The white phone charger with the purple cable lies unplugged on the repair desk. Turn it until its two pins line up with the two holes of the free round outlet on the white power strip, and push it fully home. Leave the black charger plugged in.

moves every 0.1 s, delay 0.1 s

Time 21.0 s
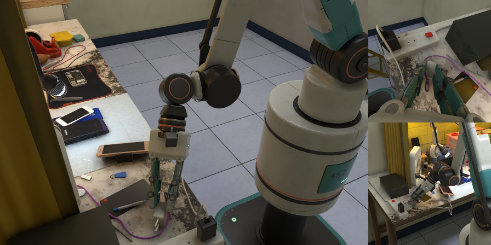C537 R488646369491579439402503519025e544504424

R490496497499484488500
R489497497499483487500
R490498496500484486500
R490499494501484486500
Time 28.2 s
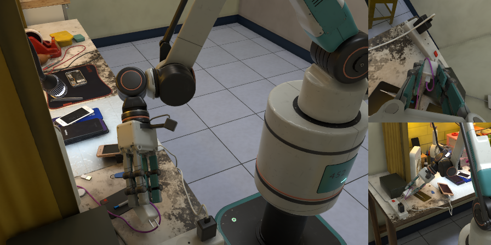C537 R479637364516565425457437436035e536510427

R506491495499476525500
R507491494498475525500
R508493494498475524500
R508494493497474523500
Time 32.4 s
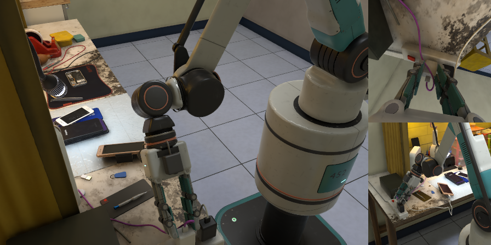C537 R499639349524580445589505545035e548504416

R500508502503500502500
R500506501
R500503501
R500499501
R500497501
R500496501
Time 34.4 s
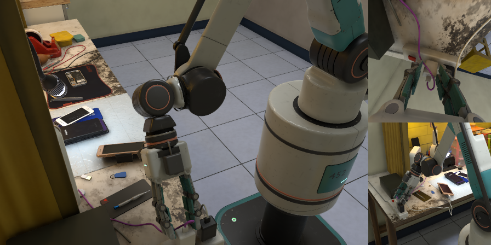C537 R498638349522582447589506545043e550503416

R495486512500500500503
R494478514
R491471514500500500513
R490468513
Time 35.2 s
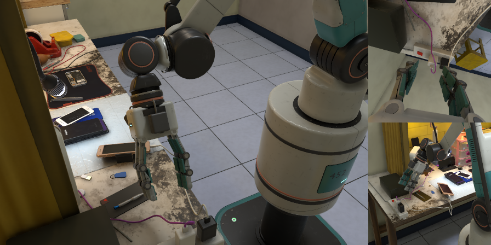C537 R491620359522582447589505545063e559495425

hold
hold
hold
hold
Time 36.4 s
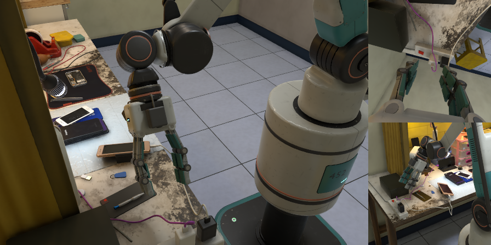C537 R491619359522582447589505545063e560495426

done
